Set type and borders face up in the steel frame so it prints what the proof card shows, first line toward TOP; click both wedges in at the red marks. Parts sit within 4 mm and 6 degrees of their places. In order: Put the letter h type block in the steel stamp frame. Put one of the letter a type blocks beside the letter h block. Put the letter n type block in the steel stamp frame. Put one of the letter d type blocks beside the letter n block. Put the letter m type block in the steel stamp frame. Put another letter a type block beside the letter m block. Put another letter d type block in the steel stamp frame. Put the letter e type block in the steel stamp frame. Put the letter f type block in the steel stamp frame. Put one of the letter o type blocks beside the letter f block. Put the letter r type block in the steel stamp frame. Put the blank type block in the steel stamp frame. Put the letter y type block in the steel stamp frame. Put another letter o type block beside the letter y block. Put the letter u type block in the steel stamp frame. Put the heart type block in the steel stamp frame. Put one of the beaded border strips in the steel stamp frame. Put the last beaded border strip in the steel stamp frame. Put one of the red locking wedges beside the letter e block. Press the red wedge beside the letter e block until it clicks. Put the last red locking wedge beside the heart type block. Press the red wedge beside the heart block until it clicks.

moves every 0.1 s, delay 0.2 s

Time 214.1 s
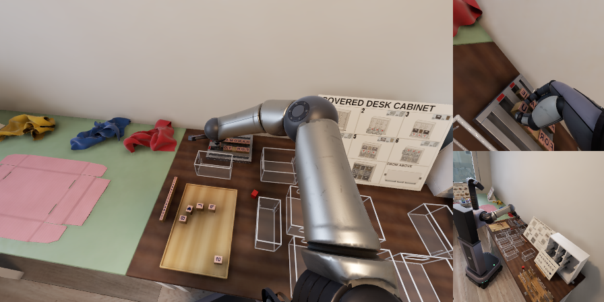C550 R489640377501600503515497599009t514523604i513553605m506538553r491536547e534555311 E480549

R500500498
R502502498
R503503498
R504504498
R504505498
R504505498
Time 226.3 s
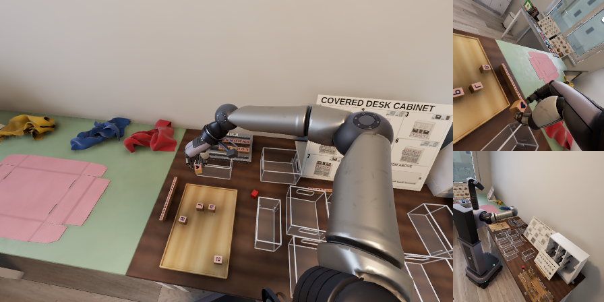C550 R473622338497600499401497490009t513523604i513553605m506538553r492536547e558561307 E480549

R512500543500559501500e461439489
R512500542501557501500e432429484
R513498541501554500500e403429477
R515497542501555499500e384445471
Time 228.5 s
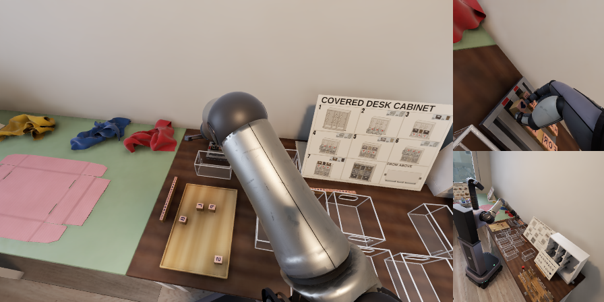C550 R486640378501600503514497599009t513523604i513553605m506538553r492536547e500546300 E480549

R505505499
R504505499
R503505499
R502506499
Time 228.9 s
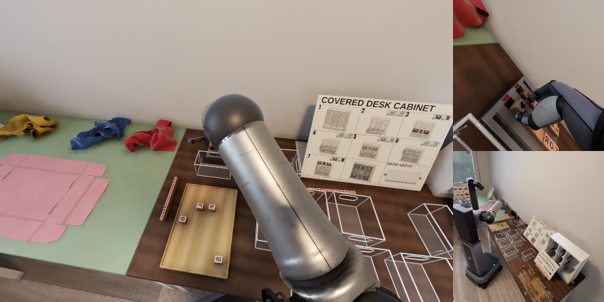C550 R487642378500600504511496599009t513523604i513553605m506538553r492536547e498547300 E480549

hold
R500503499
hold
hold
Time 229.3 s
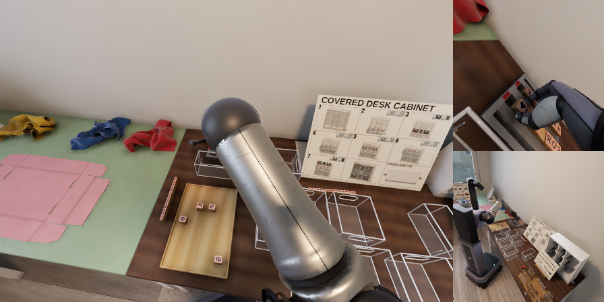C550 R488644378501600504511496599009t513523604i513553605m506538553r492536547e497549300 E480549

R500499499t500511498i502489497r500501500
Rt500505499i501495499
R500498499t500499500i500501500r500499500
R500497499t500498500i500501500r500499500
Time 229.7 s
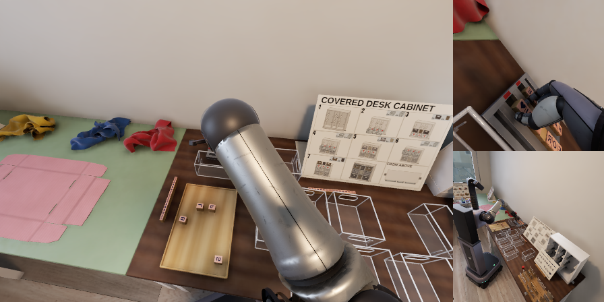C550 R488644378500600504511496599009t513523605i513553606m506538553r492536547e497549300 E480549

R500493499t500497500i499503500
R500487499t500496500i500504500
R499474498t500496500i500505500m500499503r500499503
R499462497t500498500m500499506r500499504
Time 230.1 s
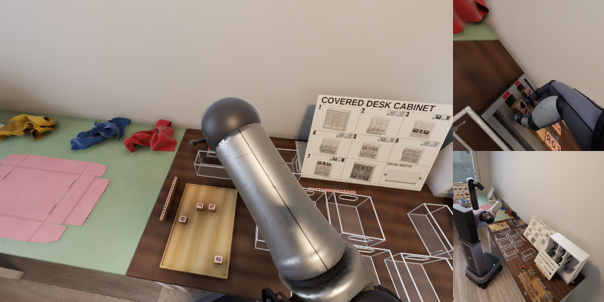C550 R488643378501600504511496599013t513521605i513556606m506538553r492535547e497548300 E480549

R499447494m500498506r500498505
R499440491m500500505r500499505e533457489
R498443489m500500504r500500505e531460487
R498453489e526469488
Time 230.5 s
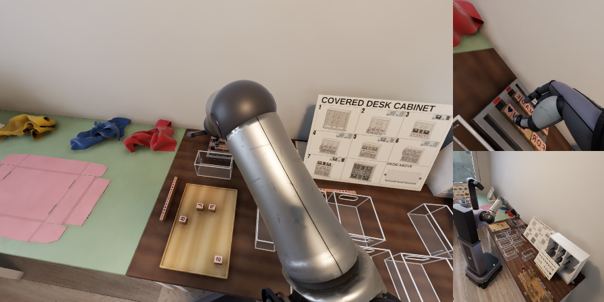C550 R488632377501600504511496599017t513518605i513560606m506536559r492534551e502541298 E480549

R498470492499499500500e515481491
Re508490495
hold
hold
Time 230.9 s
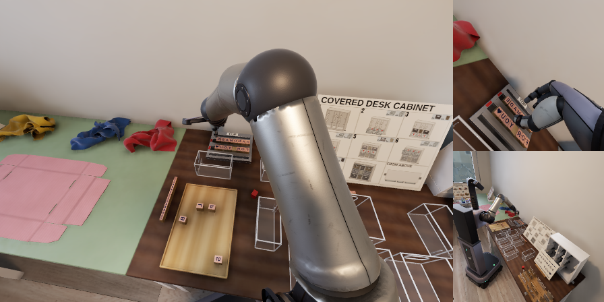C550 R488618374500600504511496599017t513518605i513560606m506536562r492534555e510530295 E480549

R500499499
hold
R499499498
R497501497499499501500
R492504494498497502500
R486507490496494504500e504502503
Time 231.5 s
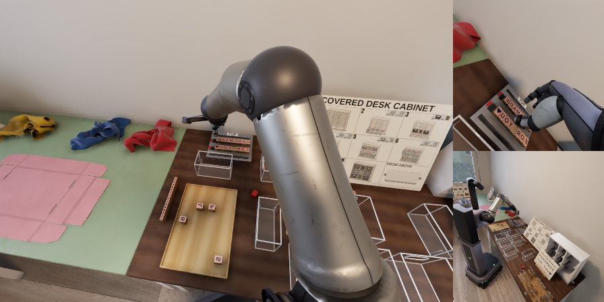C550 R488617374500600503510497599017t513518605i513560606m506536562r492534555e511529294 E480549

R479509486494491506500e504502503
R471510482493487509500e506502504
R464510478493484512500e508503505
R458509475494482515500e511504507
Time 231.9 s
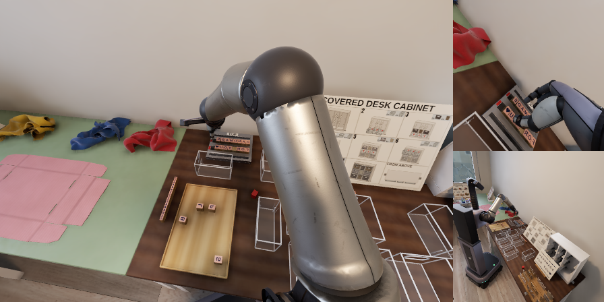C550 R483619371496600499504502600017t513518605i513560606m506536562r492534555e511529295 E480549

R453505474496481517500e513504508
R450500474498480519500e514505509
R449494475502480521500e516506509
R449487478505482522500
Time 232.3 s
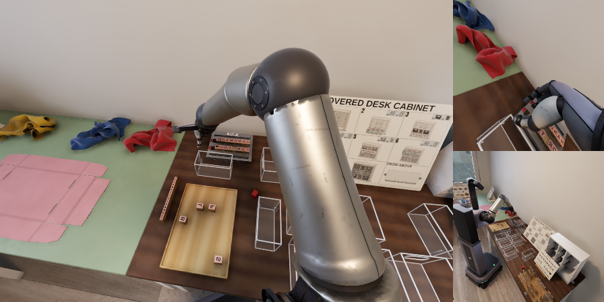C550 R469622363481598490484507598017t513518605i513560606m506536562r492534555e514530296 E480549

R452481482509484522500e519507510
R456475487513488520500e519508510
R463472492515492518500e520508510
R471471498517498514500e521509509
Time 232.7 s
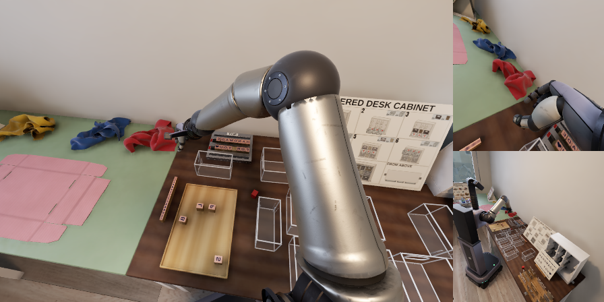C550 R452618356461592490464495593017t513518605i513560606m506536562r492534555e519532299 E480549

R481471502518502510500e522510509
R490473505517506505500e522510508
R499477505515508500500e522510508
R506483504511510494500e522510507
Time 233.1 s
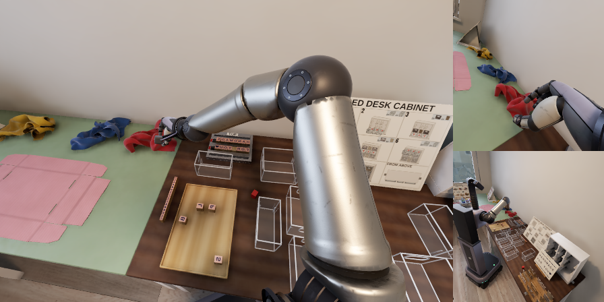C550 R443609356448585505464473589017t513518605i513560606m506536562r492534555e525534302 E480549

R513488502508510489500e521510506
R517495498504509485500e520510506
R521498494500507482500e519509504
R522502489497504480500e518508504
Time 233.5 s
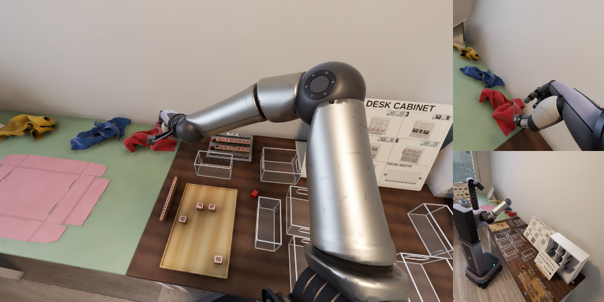C550 R445604358454586521471464589017t513518605i513560606m506536562r492534555e532537304 E480549

R522504484494501479500e517508503
R521505481492499479500e515507502
R519505479491496481500e514506501
R518504478491495483500e512505501
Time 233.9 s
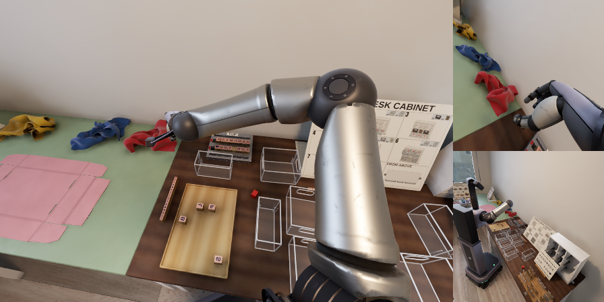C550 R453605355474595519469473591017t513518605i513560606m506536562r492534555e538540305 E480549

R515503479491494485500e511504501
R512502481492494488500e509504501
R509501484493495490500e506503500
R506500488495496493500e504502500
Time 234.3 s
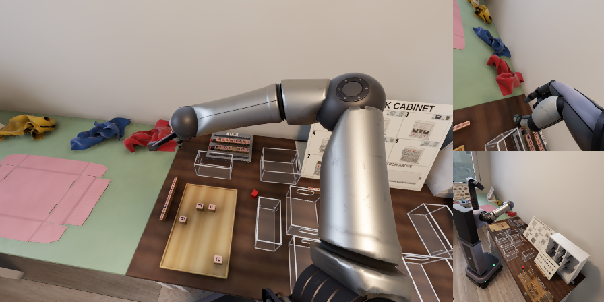C550 R459607348491599509461488591017t513518605i513560606m506536562r492534555e542542306 E480549

hold
R501499496
hold
hold
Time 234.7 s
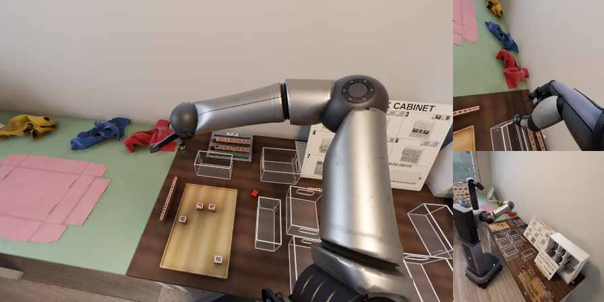C550 R461607345498600503456496590017t513518605i513560606m506536562r492534555e543543306 E480549

hold
Rt500499500i500502500m500500501
Rt499493501i501509501m499501510
Rt499483501i503518501m498511529
Rt500476499i505522499m499537540
Rt500477498i505518498m500549533
Ri505513498m501538517
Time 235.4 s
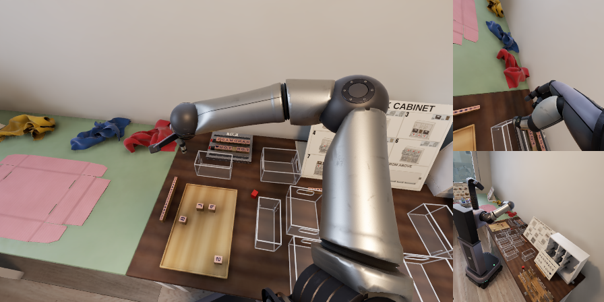C550 R461607345498600503456497590028t512512606i514569607m505537573r492534555e544543306 E480549

Rm501523502
Rm501510499
hold
R499500498t500509501i500495500m500495500
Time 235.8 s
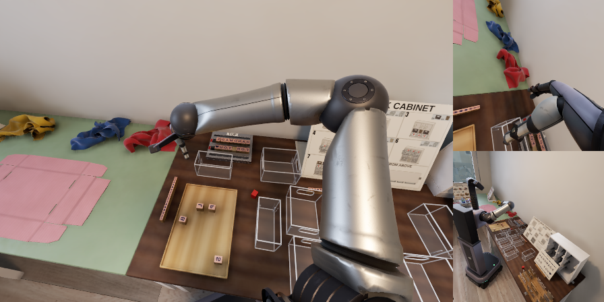C550 R461607345498600503456497590081t512490603i520589604m505583606r492534555e544543306 E480549

R497502495t500517501i500488500m500488500
R494505489500499500500i500489500m500488500
R488511480t500512500m500488500
R483518471t500513500i500492499m500488500
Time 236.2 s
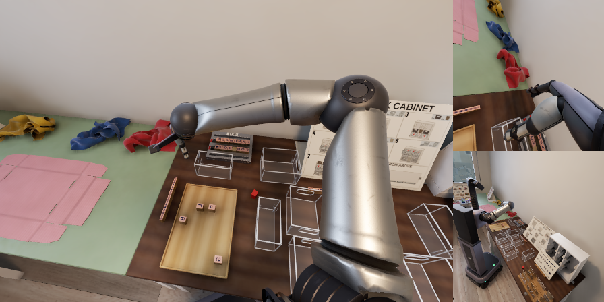C550 R461607344498600503456496590073t512497604i520582606m505583605r492534555e543543306 E480549

R478526462500495500500t500514500i500489500m500488500
R475533457500489500500t500513500i500488500m500488500
R475539456500478500500t500504500i500488500m500489500
R477542460500466500500t500502500i500495500m500495500
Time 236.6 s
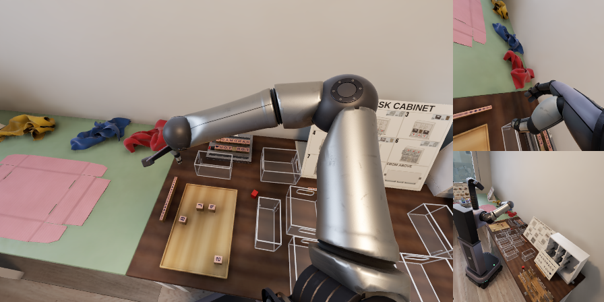C550 R457612337499600503455497589043t512514604i520570605m505568605r492534555e539543307 E480549

R482544469500455500500t500502500i500495500m500496500e498523509
R488543478500449500500i500499499e501521508
R494540487499449500500t501508498i500496499m500496499r500500498e498513505
R498534493499453500500t500501500i500499500m500499500r500499500e485498500
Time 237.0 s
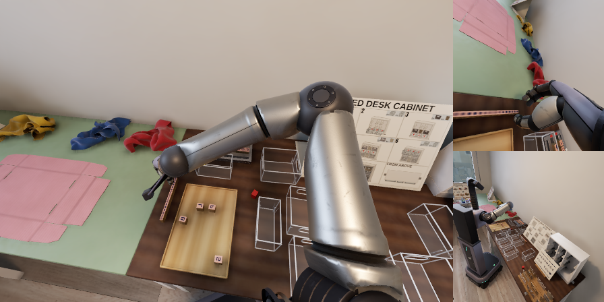C550 R449625325498600503430497571027t512519604i520560605m505559605r492534555e535548309 E480549

R498525498500463501500i500499501r500500501
R498517501501474502500t500501500i500501500m500499500r500500501
R498509502502485502500t500499500i500499500m500501500
Rt500499500
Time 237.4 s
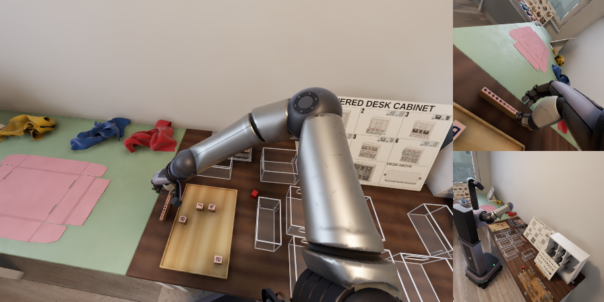C550 R448637321498600500403499526022t513523604i520558605m505556605r492533555e531550310 E480549

hold
hold
hold
hold
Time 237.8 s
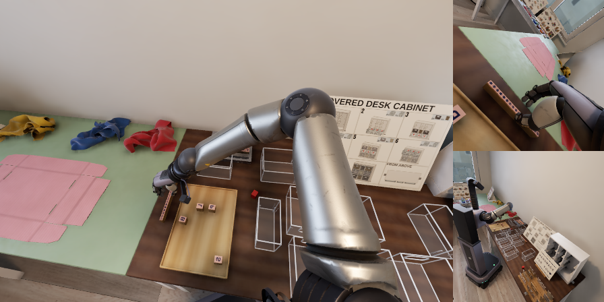C550 R448640321497600501401497513022t513522604i520557605m505557605r492534555e530551310 E480549

R500504500
R500508499
R499513499499500500500
R499515499e497511503
R499514499e500514504
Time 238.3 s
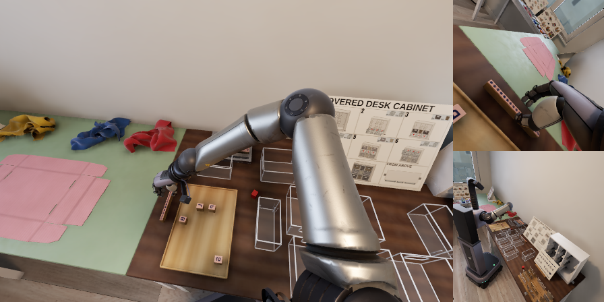C550 R448640322497600501401497513023t512522604i520557605m505557605r492534555e529551310 E480549

R500511499e501511503
R500507499e502507502
Re501504501
hold
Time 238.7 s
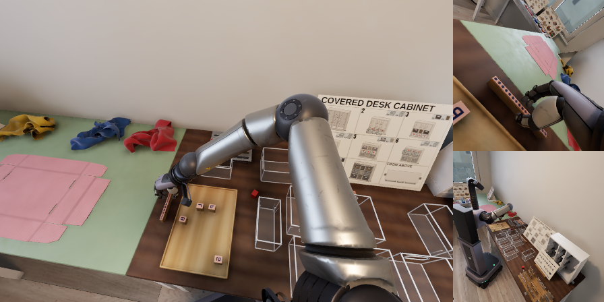C550 R448645321497600500401497513023t512522604i520557605m505557605r492534555e529555311 E480549

hold
hold
Rt500504500i500495500m500495500
hold
Rt500504500i500495500
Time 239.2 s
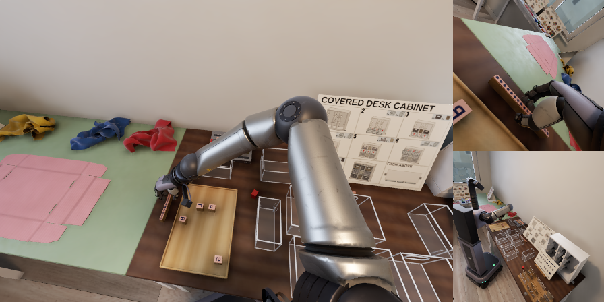C550 R448646321496600500401497513023t512522604i520557605m505557605r492534555e529555312 E480549

Rt500504500i500495500m500495500
Ri500495500m500495500
Rt500503500i500495500m500495500
Rt500504500i500495500m500495500
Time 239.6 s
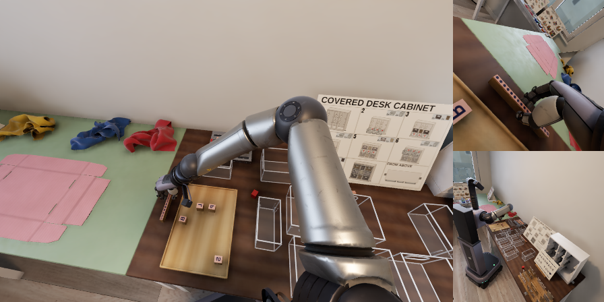C550 R448646321497600500401497513013t513526604i520551605m505552605r492534555e529555312 E480549

Rt500499500i500499500m500495500
Rt500503499i499498499m500499499
Rt501509497i499496498m500497498r500500498
Rt502516495i498494498m500496497
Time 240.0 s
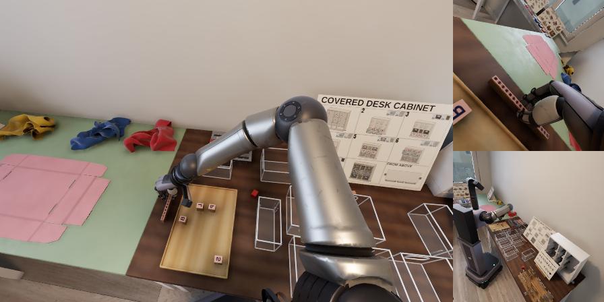C550 R448646321496600500401496513008t513527605i520547606m505547606r492534555e529555312 E480549

Ri499494498m500495497r500500497
R499494499i499493498m499494497
R499485499t501513496i499492497m499493497r500500498
R499470500501500500500r500500498
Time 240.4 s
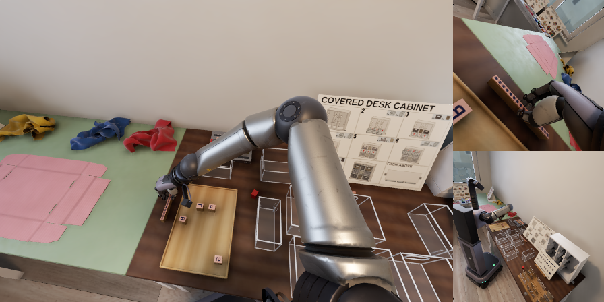C550 R448646321497600500401497513005t513529604i520547606m506547605r492534553e529555312 E480549

R500454499r500500498
R501444501501501500500
R503442502500502500500r500500498
R509452511500507500500
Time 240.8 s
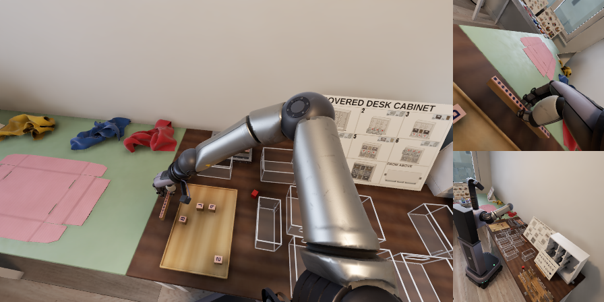C550 R448639322497600500401497513005t513529604i520547605m505547605r492534551e532552311 E480549

R517468522500514500500
R527484537500523500500r500501498e515479489
R537494551500532500500e511477488
R544497560500538500500e508479488
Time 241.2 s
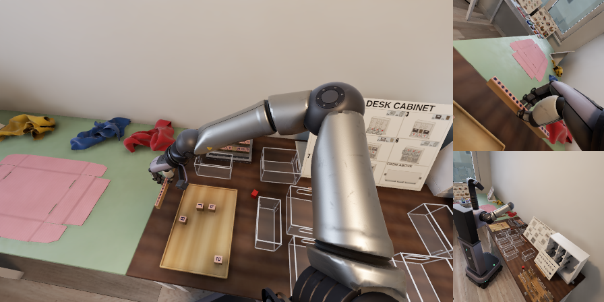C550 R450623324496600501402496519005t513529604i520547605m505547605r492534549e539546308 E480549

R548498565500540500500e507484490
R549498566500541500500r500501499e505491494
R549499567500542500500
R549499567500542499500
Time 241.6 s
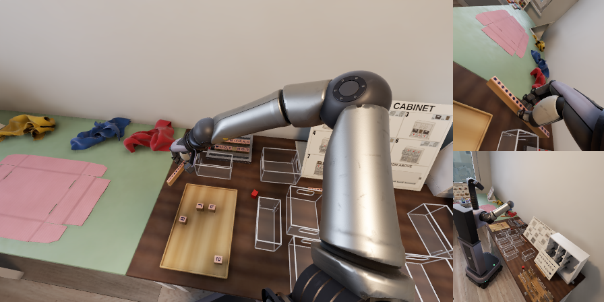C550 R463622342497600502416496554005t513529604i520547605m505547605r492535547e543540305 E480549

R549499567501542499500
R549499567501542499500
R549500567501542499500
R548505565501541500500
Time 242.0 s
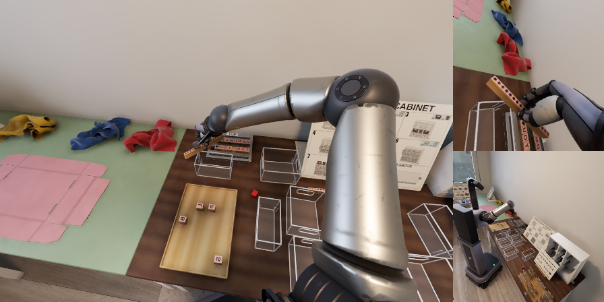C550 R478621363498600502448497585005t513529604i520547605m505547605r492536547e544540304 E480549

R545513562501539500500
R538525552501533500500
R528537539500525499500
R518540525500516499500
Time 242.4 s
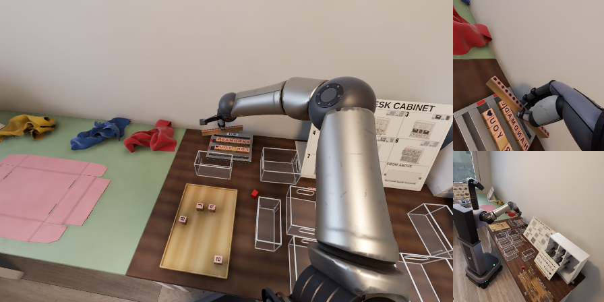C550 R494623384499600503491497600005t513529604i520546605m505547605r492536547e540545308 E480549

R509535512
R503524504
R500513500501501500500
hold
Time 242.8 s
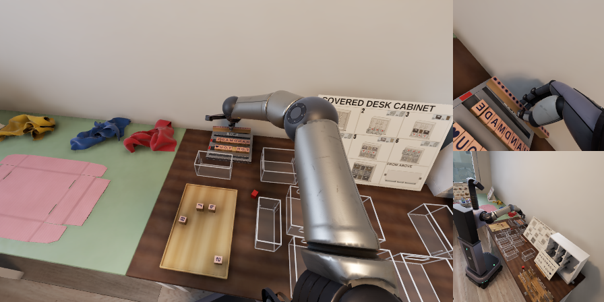C550 R502634395501600503513497599005t513529604i520546605m505547605r492536547e533557312 E480549

R499501499
hold
hold
hold
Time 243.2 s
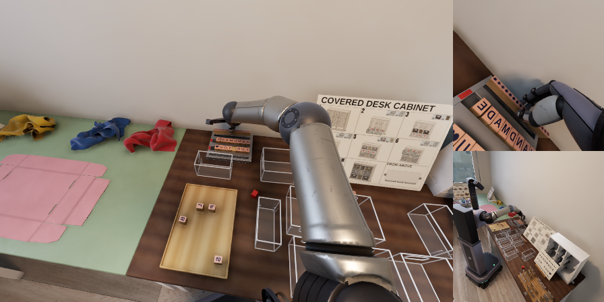C550 R502638395501600503514497599005t513529604i520546605m505547605r492536547e532559312 E480549

R500501500495501498500
R501503501490503496500
R500505501487503495500
R499505501488503496500
R499505501492501497500
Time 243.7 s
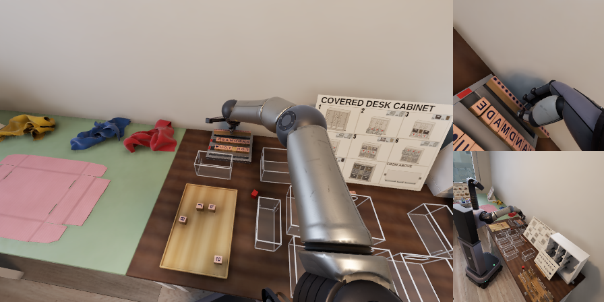C550 R503638396503600498516502599005t513529604i520546605m505547605r492536547e531561313 E480549

R499504502
R498503501500500499500
R496502499504500500500
R496503497507500501500
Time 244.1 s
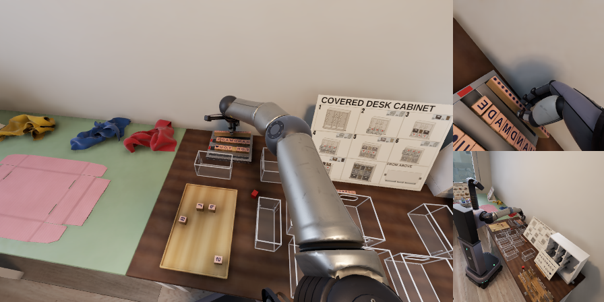C550 R503640396506599488518510598005t513529604i520546605m505547605r492536547e527568314 E480549

R498504496509500503500
R500505496508499505500
R501506496506499505500
R501506497503499505500
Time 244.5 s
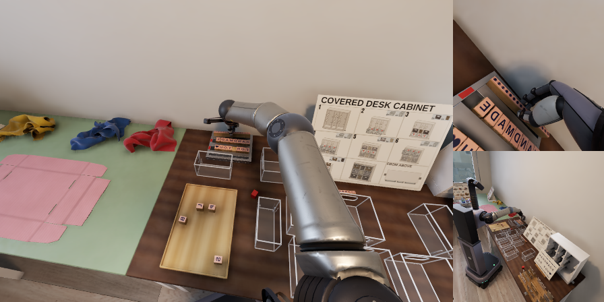C550 R502642396505600495518504598005t512529604i520546605m505547605r492536547e528566314 E480549

R501507498502500504500
hold
hold
hold
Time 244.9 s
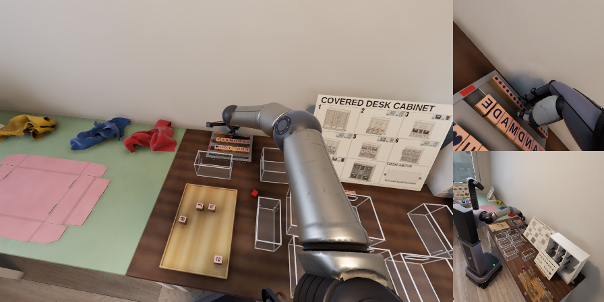C550 R502644395499600500517501599005t512529604i520546605m505547605r492536547e531565313 E480549

hold
Rt502510497i498495498m500495497
R499498499t501504499i499498499m500498499
Rt500499500i500501500m500501500
R499496499t500498500i501502500m500502500
R499488499502500499500t500497500i501503500m500503500
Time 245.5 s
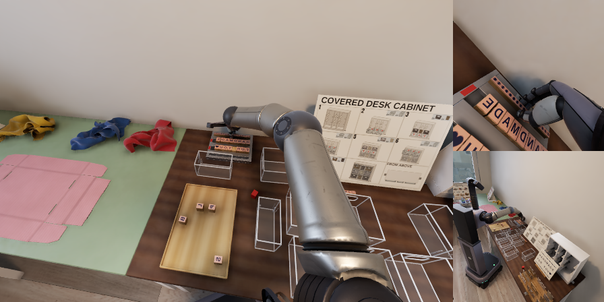C550 R502644395499600500517500599006t512529604i520547605m505547605r492536547e531565313 E480549

R500480499504500498500t500496500i500504500m500504500
R500473498i500504500m500504500
R500471498t500499500i500504500m500504500r500499504
R500478499i500503500m500502500r500499505
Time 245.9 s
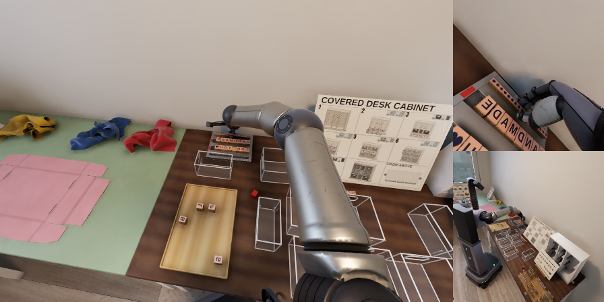C550 R502642395499600501517499599012t512525604i521550605m505550605r492536547e531563313 E480549

R500487499r500500506
Rr500499505
Rr500499504
hold
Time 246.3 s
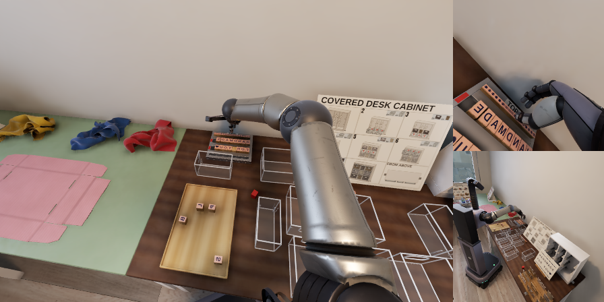C550 R503635395500600503517497598017t512524604i521554605m505554605r492535551e532558312 E480549

hold
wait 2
Re504504501
Re512510502
R499499499e518516502
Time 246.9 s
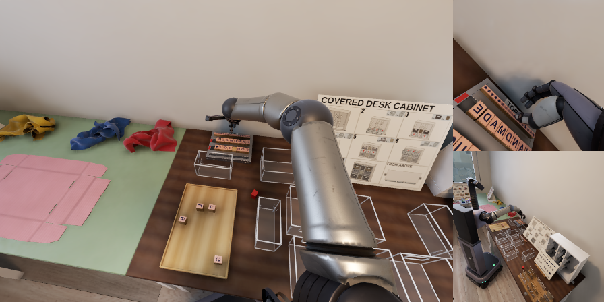C550 R502635395500600503517497598017t512524604i520554605m505554605r492534555e533558312 E480549

Re520520502
Re519521501
Re517522501
Re517525500
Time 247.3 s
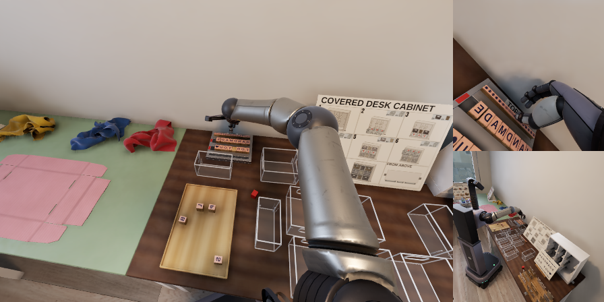C550 R502635395500600503517497599017t512524604i520554605m505554605r492534555e537561313 E480549

Re515527500
Re514527500
hold
hold
